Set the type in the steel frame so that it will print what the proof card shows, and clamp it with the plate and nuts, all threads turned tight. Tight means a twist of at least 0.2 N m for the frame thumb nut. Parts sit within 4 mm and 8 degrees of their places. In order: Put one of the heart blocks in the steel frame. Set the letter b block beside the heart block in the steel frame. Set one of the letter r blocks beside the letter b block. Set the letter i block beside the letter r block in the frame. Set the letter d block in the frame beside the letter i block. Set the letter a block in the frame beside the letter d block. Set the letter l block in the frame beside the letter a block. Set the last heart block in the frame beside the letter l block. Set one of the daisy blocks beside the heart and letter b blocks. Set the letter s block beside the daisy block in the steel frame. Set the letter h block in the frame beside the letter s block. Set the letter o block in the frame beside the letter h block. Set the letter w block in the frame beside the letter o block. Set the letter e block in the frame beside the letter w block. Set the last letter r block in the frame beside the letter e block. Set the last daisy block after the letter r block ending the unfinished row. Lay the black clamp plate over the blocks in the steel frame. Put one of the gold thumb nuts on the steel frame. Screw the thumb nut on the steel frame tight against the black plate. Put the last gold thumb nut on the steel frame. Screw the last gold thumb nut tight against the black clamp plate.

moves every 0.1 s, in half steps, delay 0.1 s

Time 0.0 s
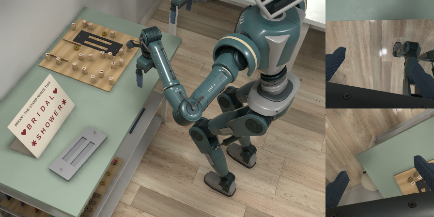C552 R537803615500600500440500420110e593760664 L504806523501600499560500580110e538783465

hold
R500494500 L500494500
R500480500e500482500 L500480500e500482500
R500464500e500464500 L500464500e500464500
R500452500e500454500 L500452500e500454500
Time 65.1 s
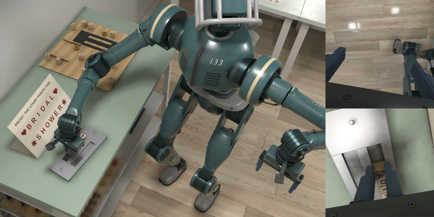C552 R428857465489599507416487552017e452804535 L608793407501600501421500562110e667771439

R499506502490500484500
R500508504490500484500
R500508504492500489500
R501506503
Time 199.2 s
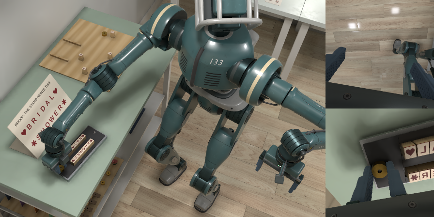C552 R423859447501600500563500578023e461794511 L608793407501600501421500562110e667770439

R497498501498620499500
R497498501498594499511
R497498501500546500500
R500498500500512500500
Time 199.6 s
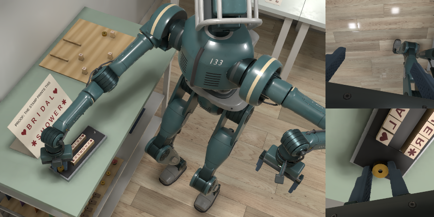C552 R422859447500600500599500515032e462795510 L608793407501600501421500562110e667770439

hold
R502502501500474500500
R502502501500426500500
R500502500502394501500
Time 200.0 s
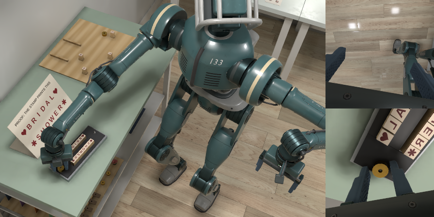C552 R423859447500600500596500527034e462795510 L608793407501600501421500562110e667770439

R500500500502384501500
R500500500502382501500
R500500500500380500500
R500500500500382500500
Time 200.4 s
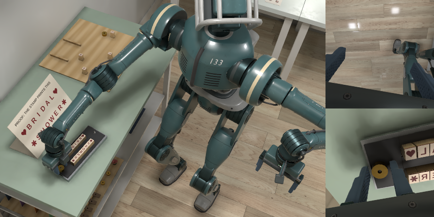C552 R422859447500600500542500591034e461794511 L608793407501600501421500562110e667770439

R500500500502382501500
R500500500502382501500
R500500500500382500500
R500500500500382500500e499502502
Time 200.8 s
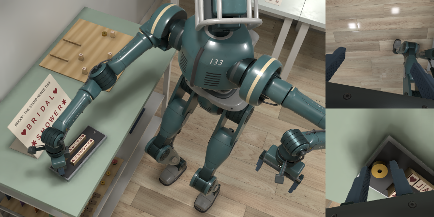C552 R423859447500600500457500590034e460793511 L608793407500600501421500562110e667770439

R500500500502382501500
R503500499502380501500
R500500500500382500500
R500500500500382500500
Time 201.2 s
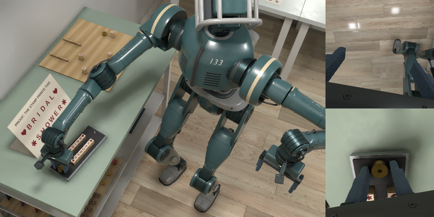C552 R423859447500600500403500525034e460793511 L608793407500600501421500562110e667770439

R500500500502382501500
R500500500502408501478
R500500500500454500500
hold
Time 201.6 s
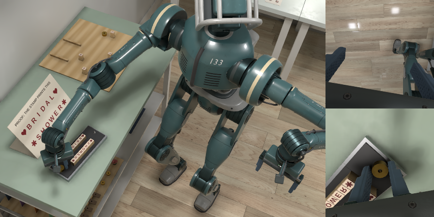C552 R422859447500600500411500454025e459792512 L608793407501600501421500562110e667770439

R500500500500498500500
R500500500500526500500
R500500500498574499500
R500500500498606499500
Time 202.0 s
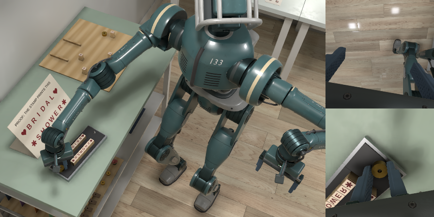C552 R422859447500600500406500466025e459792512 L608793407501600501421500562110e667770439

R500500500498616499500
R500500500500618500500e508508497
R500500500500620500500
R498500499498620499500
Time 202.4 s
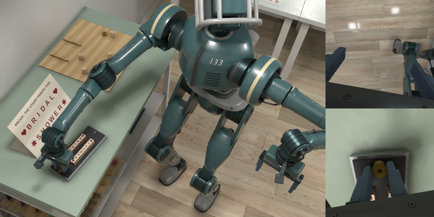C552 R423859447500600500412500548025e460793512 L608793407501600501421500562110e667770439

R498500499498620499500
R499498502498618499500
R499498502498620499500
R499498502498618499500
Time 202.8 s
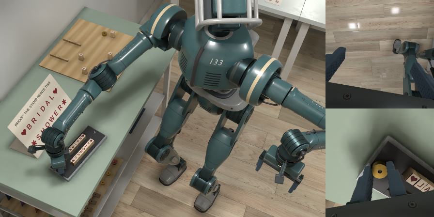C552 R422859447500600500481500598023e460794511 L608793407501600501421500562110e667770439

R500498500498618499500
R500498500498618499500
R500498500498618499500
R500498500498618499500
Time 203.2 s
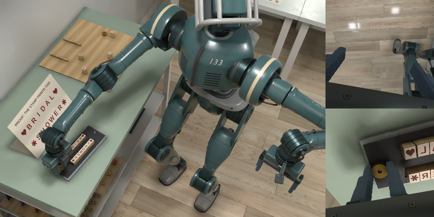C552 R423859447500600500563500578023e461794511 L608793407501600501421500562110e667770439

R498498499498620499500e508506497
R498498499498594499500
R498498499498546499500
hold
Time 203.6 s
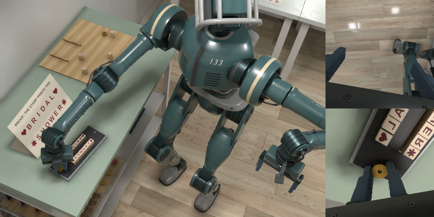C552 R423859447500600501599500515023e462795510 L608793407501600501421500562110e667770439

hold
R498498499499500502511
hold
hold
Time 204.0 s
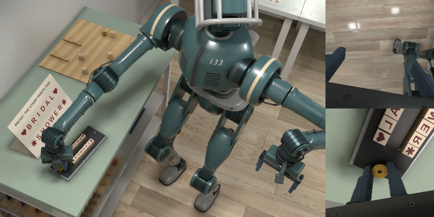C552 R422859447500600500599500513028e462796510 L608793407501600501421500562110e667770439

R500500500
R500500500500490500500
R500502500501450498500
R501502498500408500500
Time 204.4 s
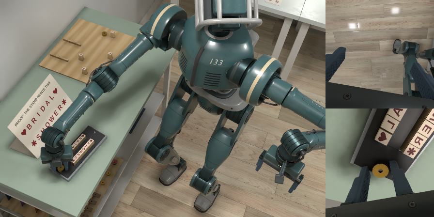C552 R422859447500600500598500520034e462796511 L608793407501600501421500562110e667770439

R501502498502386501500
R502500501502382501500
R501498498502382501500
R500500500502382501500
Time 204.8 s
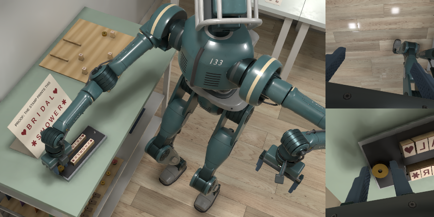C552 R423859447500600500552500586034e461794510 L608793407501600501421500562110e667770439

R500500500500382500500
R500500500500382500500
R500500500502380501500
R500500500502382501500
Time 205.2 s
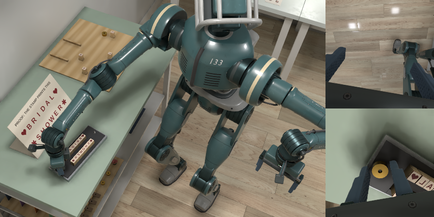C552 R422859446500600500467500594034e460794511 L608793407501600501421500562110e667770439

R500500500502382501500
R500500500502382501500e503502499
R500500500500382500500
R502502501501380498500
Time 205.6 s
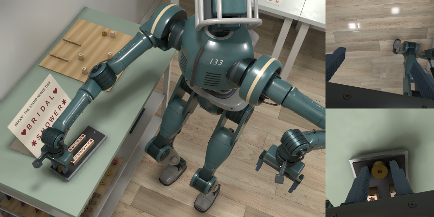C552 R423859446500600500407500536034e460793511 L608793407500600501421500562110e667770439

R499500502502382501500
R501500498502390501478
R500500500500430500500
R500500500500474500500
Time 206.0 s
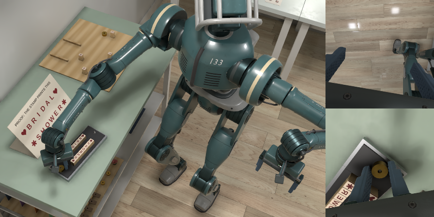C552 R423859447500600500410500457026e460792511 L608793407501600501421500562110e667770439

hold
R500500500500508500500
R500500500498548499500
R500500500498592499500
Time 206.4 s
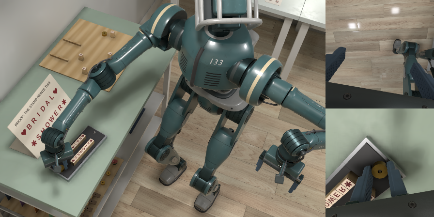C552 R423859447500600500409500458025e459792511 L608793407501600501421500562110e667770439

R500500500500616500500
R500500500500618500500
R500500500498620499500
R500500500498618499500
